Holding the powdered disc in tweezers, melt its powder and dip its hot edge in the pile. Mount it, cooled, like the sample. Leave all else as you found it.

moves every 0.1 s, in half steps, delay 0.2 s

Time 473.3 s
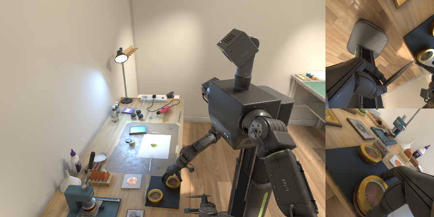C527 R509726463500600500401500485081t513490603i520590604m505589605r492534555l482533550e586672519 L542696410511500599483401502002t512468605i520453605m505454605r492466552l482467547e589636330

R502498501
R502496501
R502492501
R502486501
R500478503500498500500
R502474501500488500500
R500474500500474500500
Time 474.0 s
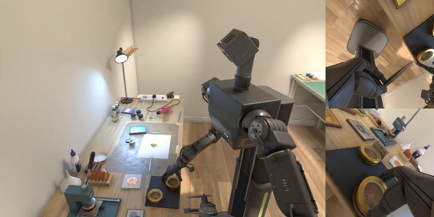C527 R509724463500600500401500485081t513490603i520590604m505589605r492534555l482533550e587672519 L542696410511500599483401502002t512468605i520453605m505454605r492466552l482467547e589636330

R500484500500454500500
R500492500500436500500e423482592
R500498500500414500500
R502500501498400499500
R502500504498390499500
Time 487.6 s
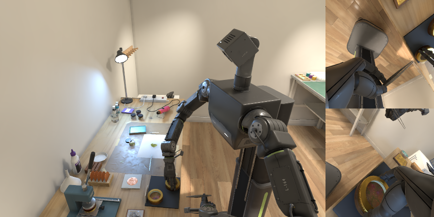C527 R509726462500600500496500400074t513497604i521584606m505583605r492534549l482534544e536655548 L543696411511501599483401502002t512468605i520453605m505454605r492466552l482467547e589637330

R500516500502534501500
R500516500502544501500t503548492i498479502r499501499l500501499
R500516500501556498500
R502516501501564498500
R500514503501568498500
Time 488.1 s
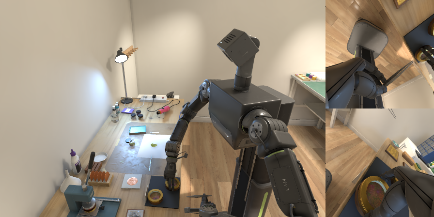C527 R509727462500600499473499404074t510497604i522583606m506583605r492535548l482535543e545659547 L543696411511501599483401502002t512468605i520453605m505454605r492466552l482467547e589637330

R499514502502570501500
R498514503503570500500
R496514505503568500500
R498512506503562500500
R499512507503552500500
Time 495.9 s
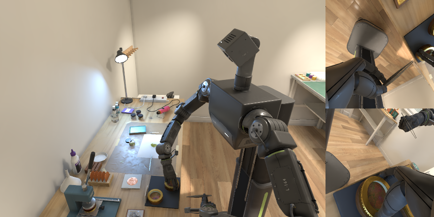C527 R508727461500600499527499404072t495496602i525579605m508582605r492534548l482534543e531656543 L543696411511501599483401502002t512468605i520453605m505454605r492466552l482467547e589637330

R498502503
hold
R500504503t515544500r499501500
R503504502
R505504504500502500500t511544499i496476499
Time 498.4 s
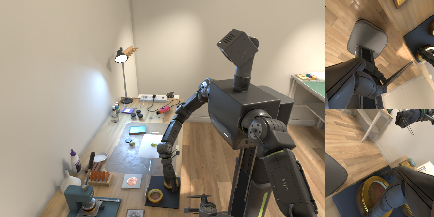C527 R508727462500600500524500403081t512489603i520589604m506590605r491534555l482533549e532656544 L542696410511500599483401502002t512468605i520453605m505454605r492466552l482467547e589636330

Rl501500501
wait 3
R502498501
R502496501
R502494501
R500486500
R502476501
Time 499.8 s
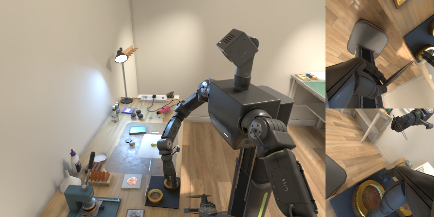C527 R508718462500600500521500402081t513490603i520589604m506590605r491534555l482533550e531653547 L542696410511500599483401502002t512468605i520453605m505454605r492466552l482467547e589636330

R496460502490536500500
R495460503488542499500
R492460501488542499500
R489464501490544500500
R486468502490544503500
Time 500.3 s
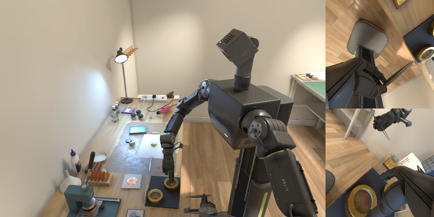C527 R506709462500600492492492401081t513490603i520589604m506590605r491534555l482533550e536650553 L542696410511500599483401502002t512468605i520453605m505454605r492466552l482467547e589636330

R483472502490544503500
R482476501490544503500
R482478501490544503500
R479480501491542505500
R479480501492542507500
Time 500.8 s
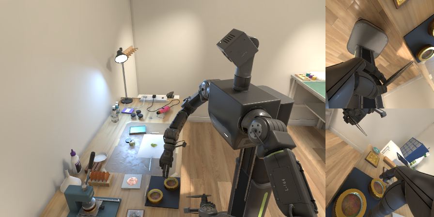C527 R502704462495599487462486409081t513490603i520589604m506590605r491534555l482533550e545652555 L542696410511500599483401502002t512468605i520453605m505454605r492466552l482467547e589636330

R476484501492544507500
R476484501492544507500
R476486501492544507500
R476486501494544508500
R476486499494544508500
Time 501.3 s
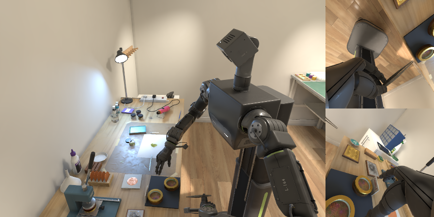C527 R495700462485597483432477430081t513490603i520589604m506590605r491534555l482533550e557660549 L542696410511500599483401502002t512468605i520453605m505454605r492466552l482467547e589636330

R476486499495544509500
R476488499495544509500
R477486500495544509500
R477484500495544509500
R478484498497544510500
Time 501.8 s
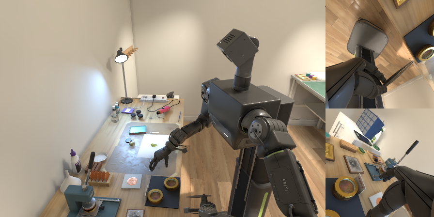C527 R490697462474596486416471455081t513490603i520589604m506590605r491534555l482533550e570670535 L542696410511500599483401502002t512468605i520453605m505454605r492466552l482467547e589636330

R478482498497542510500
R484484498498536509500e526518429
R488486499499528507500e506510457
R493490499501518506500e498506480
hold
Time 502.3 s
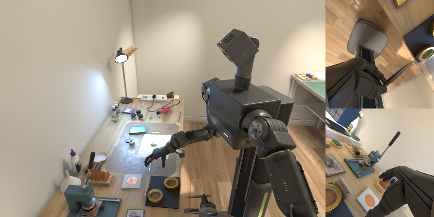C527 R485693462464593493408464483081t513490603i520589604m506590605r491534555l482533550e578675518 L542696410511500599483401502002t512468605i520453605m505454605r492466552l482467547e589637330

hold
hold
R502500501
B500500496
B500500488
B500500479
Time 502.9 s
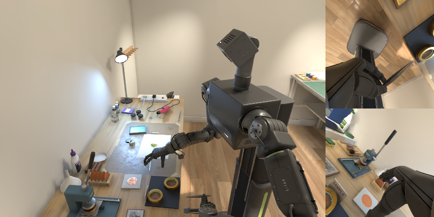C527 R484693462463593495408463486081t513490603i520589604m506590605r491534555l482533550e578675517 L542696410512500599483401502002t512468605i520453605m505454605r492466552l482467547e589637330

B500500471
B500499464
B499499456
B499500449
B499500442
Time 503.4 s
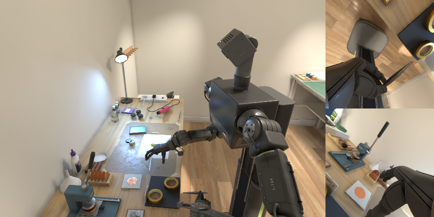C527 R486693475463593499407463496081t513490603i520589604m506590605r491534555l482533550e585675519 L538696417523500597483401504002t512468605i520453605m505454605r492466552l482467547e574637331

B500499436
B500499431
B500499427
B499499423
B499499420
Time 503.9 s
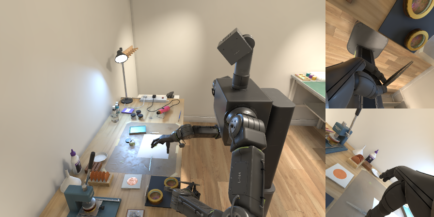C527 R496693503464593509410463522081t513490603i520589604m506590605r491534555l482533550e602675519 L530696434549500587485401509002t512468605i520453605m505454605r492466552l482467547e545637340

B499500418
B499500417
B499499417
B500499418
B500499419
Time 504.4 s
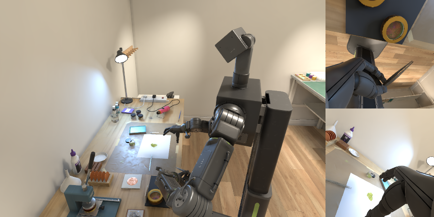C527 R514693528468593519419463546081t513490603i520589604m506590605r491534555l482533550e622675513 L527696452571500571488401512002t512468605i520453605m505454605r492466552l482467547e514637360

B499499421
B499499425
B499500429
B500500433
B500499439
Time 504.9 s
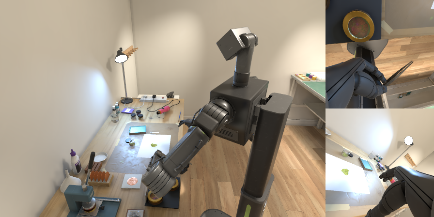C527 R539693548474593527436463567081t513490603i520589604m506590605r491534555l482533550e638675503 L530696471588500547492401515002t512468605i520453605m505454605r492466552l482467547e490636387

B500499446
B499500452
B499500459
B500500467
B500500475
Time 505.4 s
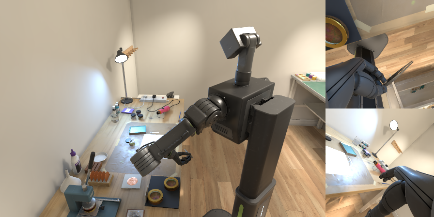C527 R560693558481593532451463579081t513490603i520589604m506590605r491534555l482533550e647675493 L535696484596500528496401517002t512468605i520453605m505454605r492466552l482467547e479637409

B500500484
B500499492
hold
hold
hold
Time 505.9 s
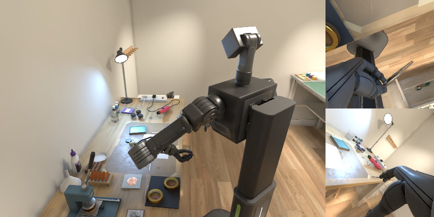C527 R565693559482593533454463581081t513490603i520589604m506590605r491534555l482533550e649675491 L537696487597500524496401517002t512468605i520453605m505454605r492466552l482467547e477637415

hold
L485500503499506507500
L465502508497514513500
L443502514495522522500
L427504519496528528500
L416502520497530530500
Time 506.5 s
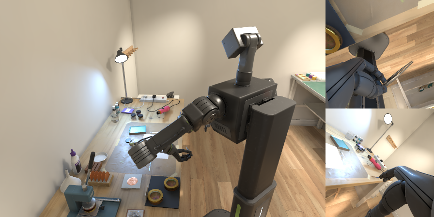C527 R565693559482593533454463581081t513490603i520589604m506590605r491534555l482533550e649675491 L533697487598505519502402518002t512468605i520453605m505454605r492466552l482467547e476636418

L411502522498530532500e477482548
L409500522498530532500e474472553
L406498523501532531500e472464555
L404498521502532532500e476464553
L404498521505532532500e479462550
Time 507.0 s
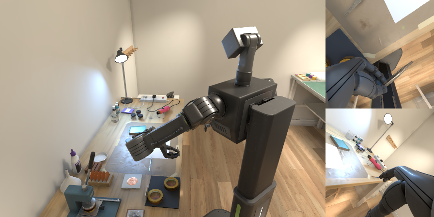C527 R565693559482593533454463581081t513490603i520589604m506590605r491534555l482533550e649675491 L513698492596528496528405516002t512468605i520453605m505454605r492466552l482467547e471632428

L404498521505532532500e480460548
L403496523506530531500e481456546
L401496522508530532500e483452545
L403496520511532531500e485452544
L403498520511532531500e489454540
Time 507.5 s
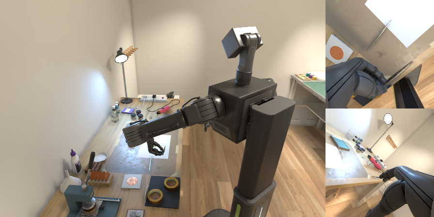C527 R565693559482593533454463581081t513490603i520589604m506590605r491534555l482533550e649675490 L488699497581552474554416500002t512468605i520453605m505454605r492466552l482467547e467623439

L406498520512532530500e493464535
L408498519515530530500
L410500518516530528500
L412502518516530528500
L415504517517532526500
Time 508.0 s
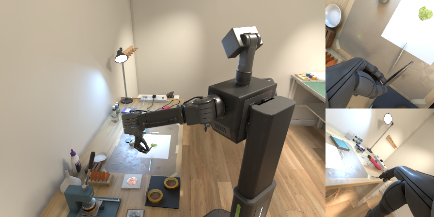C527 R565693559482593533454463581081t513490603i520589604m506590605r491534555l482533550e649675490 L465699501560571463568431477002t512468605i520453605m505454605r492466552l482467547e466616445

L419504515520532526500
L422506515521532525500
L428508514524530524500
L432510512523530523500
L439512510525532523500
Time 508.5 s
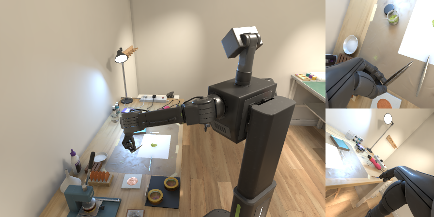C527 R565693559482593533454463581081t513490603i520589604m506590605r491534555l482533550e649675490 L447701505538585463571447454002t512468605i520453605m505454605r492466552l482467547e466616445

L443514508525532520500
L448518508526532518500
L454520507528530517500
L461522505530530516500
L469526504530530513500
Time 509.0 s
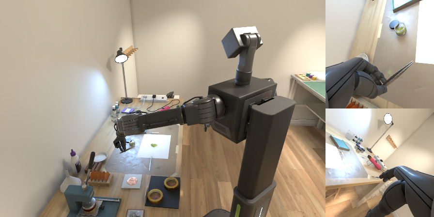C527 R565693559482593533454463581081t513490603i520589604m506590605r491534555l482533550e649675490 L432704508516595473563469429002t512468605i520453605m505454605r492466552l482467547e466618443

L476530501530532513500
L482530501530530511500
L490528497525526510500
L495524496522518507500
L500514497513512506500
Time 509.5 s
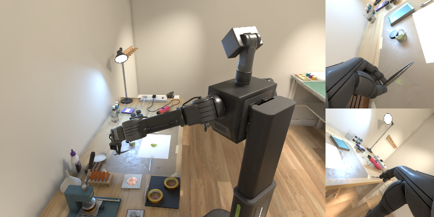C527 R565693559482593533454463581081t513490603i520589604m506590605r491534555l482533550e649675490 L425710509503600492546492411002t512468605i520453605m505454605r492466552l482467547e468625439

hold
hold
hold
hold
hold
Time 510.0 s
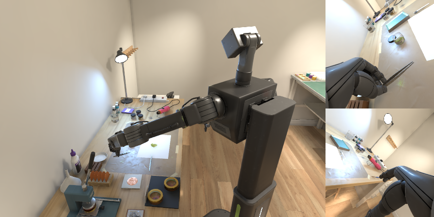C527 R565693559482593533454463581081t513490603i520589604m506590605r491534555l482533550e649675491 L424713509500600500539500408002t512468605i520453605m505454605r492466552l482467547e469628438

hold
L504496501
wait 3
L504514501500498503500
L504530501499496504500
L506550502498496506500
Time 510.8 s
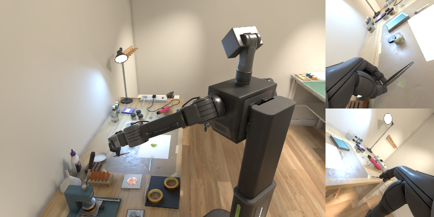C527 R565693559482593533454463581081t513490603i520589604m506590605r491534555l482533550e649675490 L425714509499600500540500408002t512468605i520453605m505454605r492466552l482467547e469628438

L505558504496494505500
L505560504496494505500
L505554504498494506500
L503538502
L504524501
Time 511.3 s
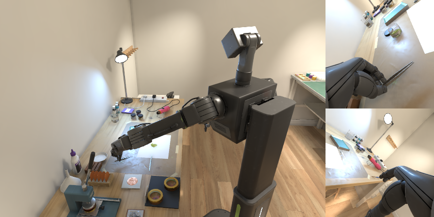C527 R565693559482593533454463581081t513490603i520589604m506590605r491534555l482533550e649675490 L425727510496600498544500410002t512468605i520453605m505454605r492466552l482467547e473636445

L503514500
L503510500
hold
hold
hold
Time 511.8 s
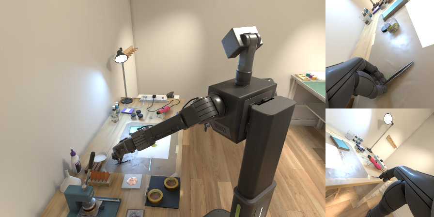C527 R565693559482593533454463581081t513490603i520589604m506590605r491534555l482533550e649675490 L425730510495600498544500410002t512468605i520453605m505454605r492466552l482467547e475640447

Lt500497499i500501499m500501499
Lt500499500i500501500m500501500
Lt500501500i500499500m500499500
Lt500501500i500499500m500499500
Lt500502500i500498500m500498500
Lt500502500i500497500m500497500
